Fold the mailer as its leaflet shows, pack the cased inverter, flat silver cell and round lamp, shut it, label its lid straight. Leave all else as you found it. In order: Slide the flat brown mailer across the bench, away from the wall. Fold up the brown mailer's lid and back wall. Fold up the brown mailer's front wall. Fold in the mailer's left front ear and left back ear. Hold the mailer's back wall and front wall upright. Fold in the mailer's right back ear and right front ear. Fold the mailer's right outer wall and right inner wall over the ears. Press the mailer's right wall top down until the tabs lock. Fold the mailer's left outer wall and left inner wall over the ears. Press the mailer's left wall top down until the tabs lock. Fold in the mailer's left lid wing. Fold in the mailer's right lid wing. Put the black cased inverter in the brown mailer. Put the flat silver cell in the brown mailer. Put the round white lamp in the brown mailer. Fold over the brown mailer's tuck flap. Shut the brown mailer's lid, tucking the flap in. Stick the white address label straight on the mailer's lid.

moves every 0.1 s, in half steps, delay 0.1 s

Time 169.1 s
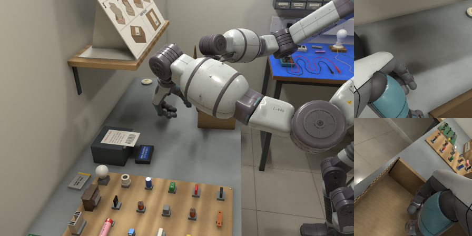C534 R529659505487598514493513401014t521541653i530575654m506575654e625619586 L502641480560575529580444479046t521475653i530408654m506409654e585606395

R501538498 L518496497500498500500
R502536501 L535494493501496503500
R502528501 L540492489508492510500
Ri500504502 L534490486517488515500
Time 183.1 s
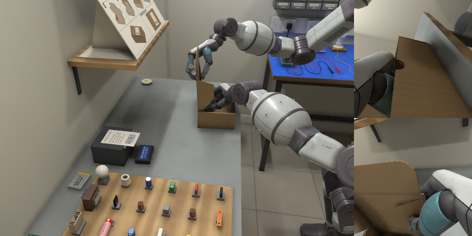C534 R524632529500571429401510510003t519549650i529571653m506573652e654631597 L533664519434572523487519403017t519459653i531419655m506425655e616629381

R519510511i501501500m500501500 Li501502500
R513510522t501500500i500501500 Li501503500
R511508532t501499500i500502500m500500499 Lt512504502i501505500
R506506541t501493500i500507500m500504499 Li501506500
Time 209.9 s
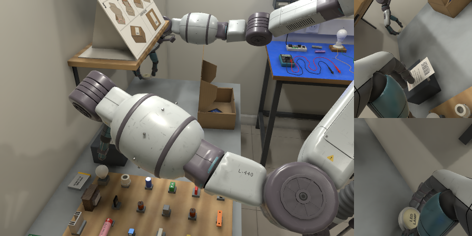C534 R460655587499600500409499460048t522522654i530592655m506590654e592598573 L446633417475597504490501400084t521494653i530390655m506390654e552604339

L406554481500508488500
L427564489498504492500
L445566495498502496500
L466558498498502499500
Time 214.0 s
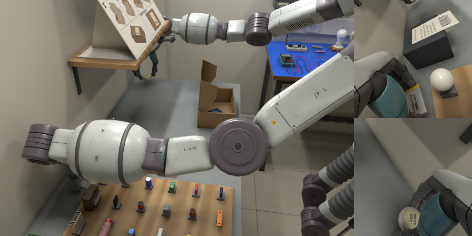C534 R460656587499600499409499460048t522522654i530592655m506590654e592598573 L424662413500600501512501401061t522483653i530402654m506400655e532600369

L504450500
L503470499501500498500
L500490500
hold
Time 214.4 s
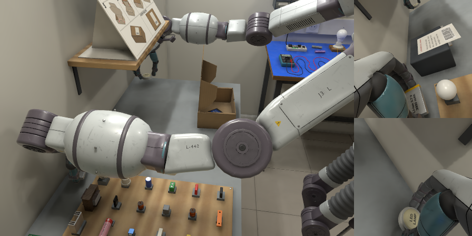C534 R460655587499600499409499460048t522522654i530592655m506590654e592598573 L424654413500600501512501401061t522483653i530402654m506400655e532598366

hold
L511476509487504502500
L523450521474510505500
L540430531466512505500e502482471
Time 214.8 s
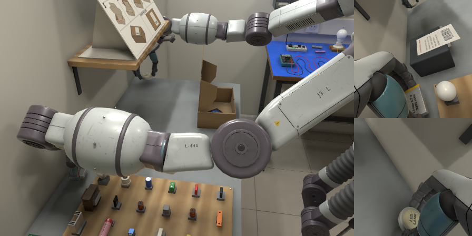C534 R460655587499600499409499460048t522522654i530592655m506590654e592598573 L426649414498600492509493401061t522483653i530402654m506400655e532597364

L556428534465512504500
L572434532468508499500
L585442530477502495500
L597458526488496493500
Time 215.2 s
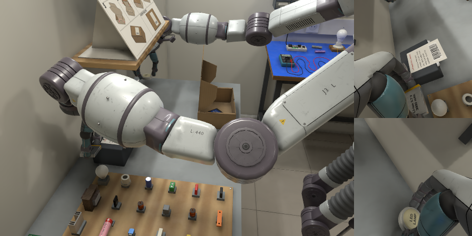C534 R460655587499600499409499460048t522522654i530592655m506590654e592598573 L437637420495596472504472404061t522483653i530402654m506400655e533595359

L604472521497490489500
L611484518503486488500
L612492516507484488500
L614498520507486488500
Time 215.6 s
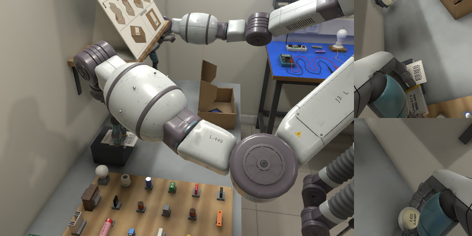C534 R460656587499600499409499460048t522522654i530592655m506590654e592598573 L462631425503596471510471405061t522482653i530402654m506400655e542599347

L613502522505486491500
L612504528503486495500
L612508531501486498500
L613508534500486500500
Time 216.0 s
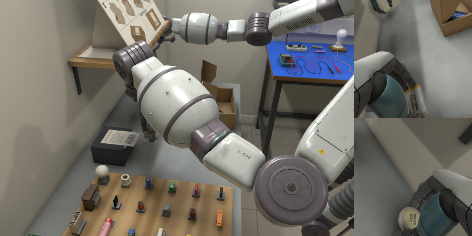C534 R460656587499600499409499460048t522522654i530592655m506590654e592598573 L482631430508596473517472406061t522482653i530402654m506400655e549602340

L612510535499488502500
L611510537496488502500
L610512539495490504500
L609512540494490506500t499490500
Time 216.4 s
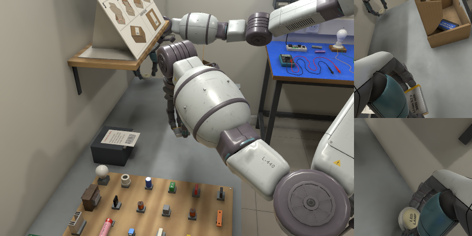C534 R460655587499600499409499460048t522522654i530592655m506590654e592598573 L505633437508596472526471408061t522482653i530402654m506400655e557606335

L610514543494490506500
L608512545494490506500
L607512547493490508500
L604512552495488509500
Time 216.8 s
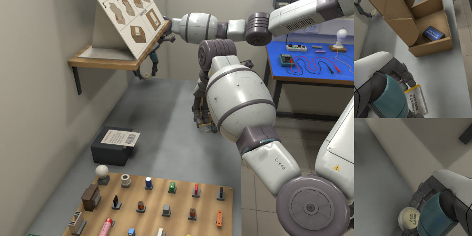C534 R460656587499600499409499460048t522522654i530592655m506590654e592598573 L528636446505595468534468412061t521482654i530402654m506400655e561611337

L601512557498488508500
L596510561502488508500
Rt502510498i499493499m501497498 L591508567505486508500
L575506573512484507500
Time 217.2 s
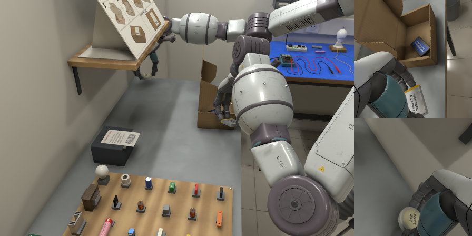C534 R460656587499600499409499460048t522522653i530592655m506590654e592598573 L550638460502595468546471416061t521482654i530402654m506400655e564625351

L557502579517484506500
L531498580523484505500
R503498499 L508496582528484503500
R516490496 L488498589530484504500
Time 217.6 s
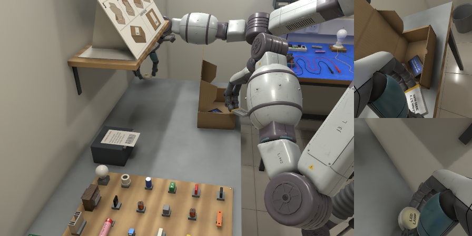C534 R460655587499600499409499460048t523522653i529592655m506590653e592598573 L558639475501598480555483419061t521482654i530402654m506400655e568633362

R538480491499498502500 L477504596530484504500
R568474485498496503500 L464512598524488503500
R589472481495494504500t500510499 L455522590516492505500
R600474474495492504500 L453534565503498511500
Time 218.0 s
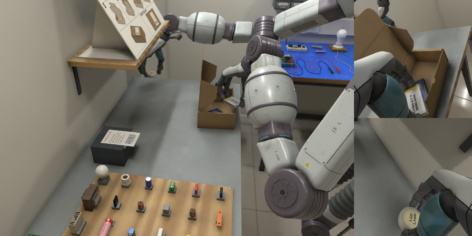C534 R470651584497600499409497458048t523522653i529592655m506590653e601603578 L552640495501600498564498423061t521482654i530402654m506400655e573640373

R602476471492490505500 L461546537493502515500
R603478469492490505500e606524541 L463554515497502505500
R603478469495490504500 L465556504508500495500
R603478469497490505500 L472554500510498492500
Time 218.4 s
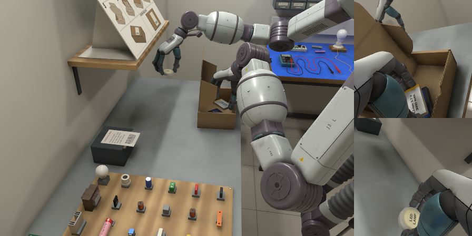C534 R490646579493600496412492453048t523522653i529592655m506590653e624611587 L544649502496600497564500423061t521482654i530402654m506400655e572641379

R604482467497488505500 L485550498506498494500
R605484470501486505500 L494538499
R606486471503486507500 L498528499502500501500t500493499i500504500m500504499
R605486470508484507500 Lt500498500i500501500m500501500
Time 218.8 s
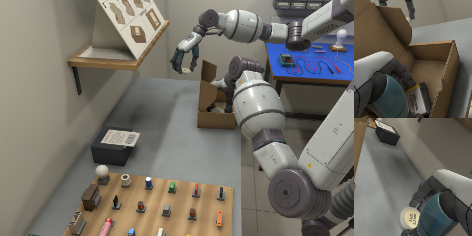C534 R512642572489599497417489445048t523522653i529592655m506590653e645612594 L542658502500600501564501424061t521482654i530402654m506400655e576642375

R606486468509482508500 L498506499t500501500i500499500m500499500
R606488468512482507500 L498504499
R605492470514482508500t499510499 L498500499t500501500i500499500m500499500
R603492469515482509500 L500482500i500499500m500498500
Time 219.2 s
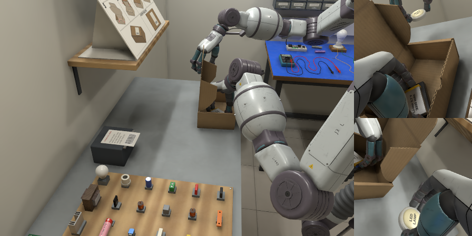C534 R533639566482598503425488435048t523522653i529591655m506590653e667609599 L542659502499600501564502423064t521484654i530401655m506399655e577642374

R602490466515484509500 L501458498i500502500m500501500e478492510
R602488463513488506500 L511426493500502500500i500505500m500501500e468486511
R599486460509494501500 L522412483499506497500m500501500
R593480456501504494500 L534418471498512496500i500501500
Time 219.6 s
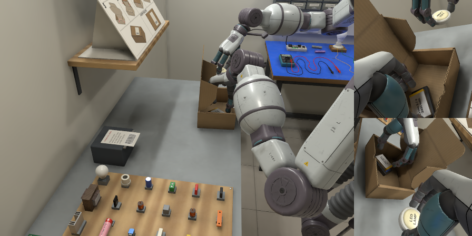C534 R554637559476596512432491427048t521522653i529591655m506590653e688598604 L543649502499600502564502423063t521484654i530403655m506399655e573641375

R581478451494514487500 L542440458499516495500t501496500i500501500m500502500
R558480455487522483500 L550460441498520492500t501499500i500501500
R533484461485522482500 L553476424499524490500t500496500i500503500m500505500
R512490465486518484500 L542486408499522490500t500495500i500502500m500505500
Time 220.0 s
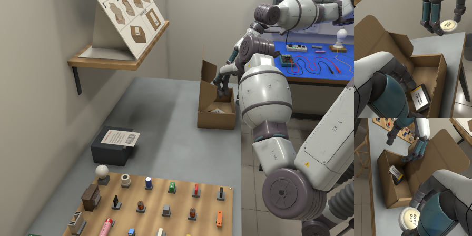C534 R569633550485598509424494435048t521522653i529591655m506590653e700588607 L552637492503600501554499416059t521483654i530405655m506401655e570637370

R498496464490516489500 L527494397500516488500m500505500
R481504454490514489500 L505498400500508488500t500498500i500502500m500501500
R465512442490514489500 L486502407499500490500t500495499i500504499m500502499
R445520432494512491500 L458504416499492495500t500499500i500501500m500501500
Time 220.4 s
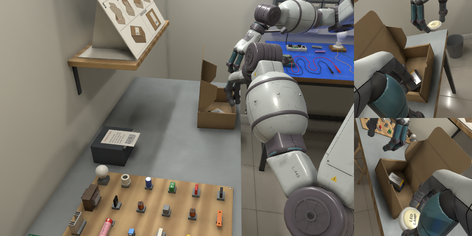C534 R568633541494600502417496445048t521522653i529591655m506590653e695595604 L557636472509600501545496411051t521478654i530408655m506405655e574629347

R433526429495510492500 L431504421499486497500i500498500
R424530428e396594439 L412502425499482502500
R427530435498502499500e407578441 L404500430498480503500
R453520458 L400500437497478505500
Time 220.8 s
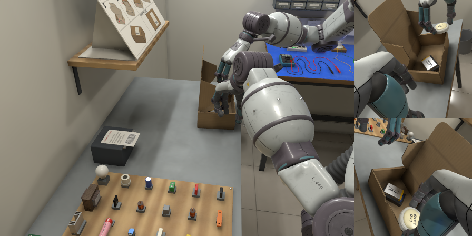C534 R553639525499600499414498450048t521522653i529591655m506590653e671619591 L540636454510600501556496417050t521477654i530407654m506407655e577614326

R483508485 L400500442498478508500
L398498448498478511500
L396500448497478510500
L395500450497476510500
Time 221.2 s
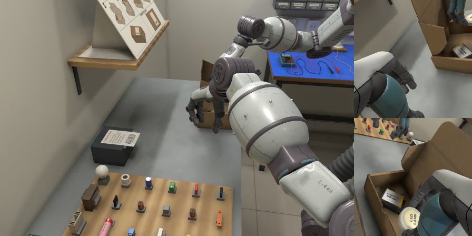C534 R551640523498600499414498450048t521522653i529591655m506590653e668621589 L519636443505600501568498427050t521477654i530406654m506407655e577608320

L397500454497478510500
L435500472499486506500
L476500490
hold
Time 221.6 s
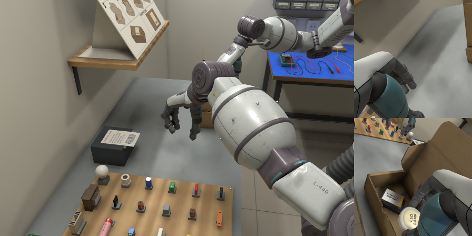C534 R551640523498600499414498450048t521522653i529591655m506590653e669621589 L504636436501600500576499434050t521477654i530406654m506407655e576606320

hold
hold
hold
R489524491512494503500
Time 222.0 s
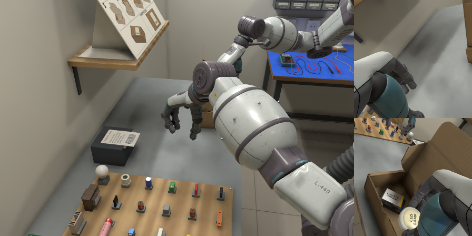C534 R551640523498600499414498450048t521522653i529591655m506590653e669621589 L505636436501600500575500434050t521477654i530406654m506407655e576606320

R482548484525488506500t502510499i500494499m499497500
R478558487523486505500 L500500500
R476552497512490503500
R477546507494508499500
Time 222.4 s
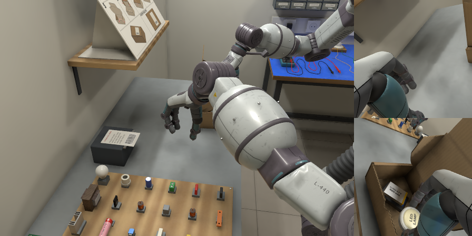C534 R547649521495599512417503444048t522522653i530591655m505589654e665623587 L505636436500600500575500434050t521477654i530406654m506407655e576606320

R481542512479524496500
R487542511479524496500
R492542505487516499500
R497536501
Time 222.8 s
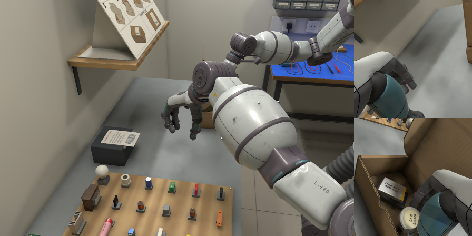C534 R544658523499600501411499454048t523522653i530591655m505589654e667627583 L505636436500600500575500434050t521477654i530406654m506407655e576606320

R500526500498502499500t500508499i500495499m501498499
R500514500500500500500t500503500i500498500m500499500
Rt500499500i500501500m500501500
hold
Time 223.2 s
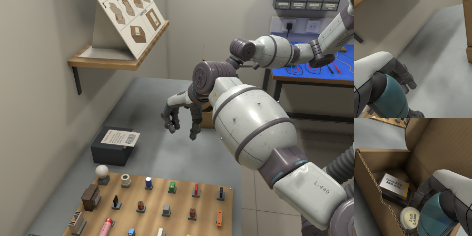C534 R543663523499600499410499456049t523521654i530592655m505590654e669629581 L505636436500600500575500434050t521477654i530406654m506407655e576606320

Rt500499500i500501500m500501500
Rt500499500i500501500m500501500
Rt500496500i500503500m500503500
Rt500493500i500506500m500508500
Rt499493500
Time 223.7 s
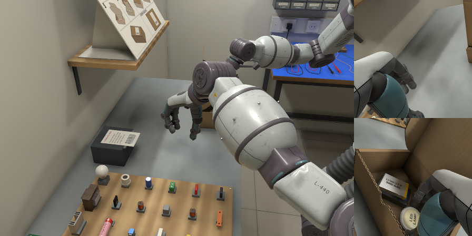C534 R543663523499600499410499456052t522520653i530594655m505592654e669629581 L505636436500600500575500434050t521477654i530406654m506407655e576606320

Rt499494500
hold
Rt499497500m501502501
R500498500
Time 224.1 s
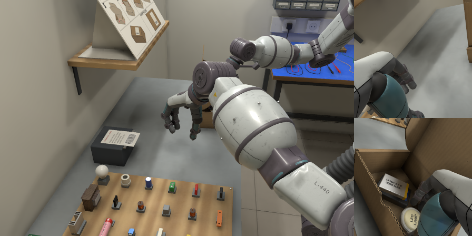C534 R543663523499600500410499456064t522514653i530599655m505598654e669629581 L505636436500600500575500434050t521477654i530406654m506407655e576606320

R500480500t499499500
R502456501t500502500i500498500m500498500
R508424498505494499500t500506500i500495500m500494500
R516408493513486498500
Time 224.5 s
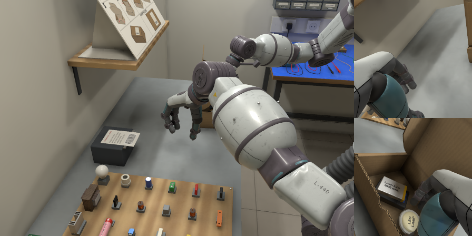C534 R543659523498600500410498456066t521513653i530599655m506600655e668628582 L505636436500600500575500434050t521477654i530406654m506407655e576606320

R520410491522476499500t500505500i500496500
R524426491526470499500t500504500
R531440500522474502500t500504500
R538448514513482506500t500502500i500498500m500499500
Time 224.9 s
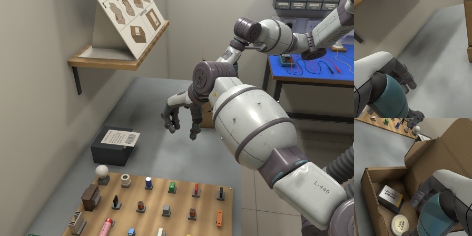C534 R547642522498599513417505444054t521519653i530594655m506594655e660621589 L505636436500600500575500434050t521477654i530406654m506407655e576606320

R554454538501492514500t500505499i500496499m500497499
R566458557489502522500t500501500i500499500m500499500
R562468563484510523500i500501500e654426542
R549476562483514520500t500499500e638424530
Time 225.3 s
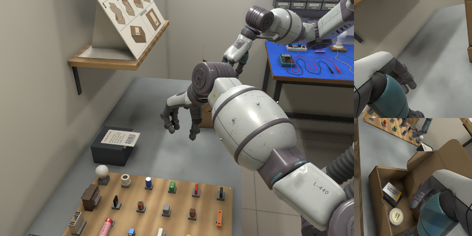C534 R557632529487598515421499439048t522523653i530591654m506592654e674611598 L504636436501600500575500434050t521477654i530406654m506407655e576606320

R525486559483516513500e601438519
R500494561485520505500e563456512
R477502568488526497500e521484504
R460506577489530491500e488508497
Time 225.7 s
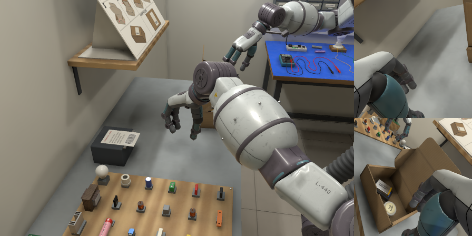C534 R563628541479597506416484449050t521523653i530593655m506593655e696598602 L505636436500600500575500434050t521477654i530406654m506407655e576606320

R443512578490532485500
R433516576491534480500
R424516571493534477500
R424516564496530476500
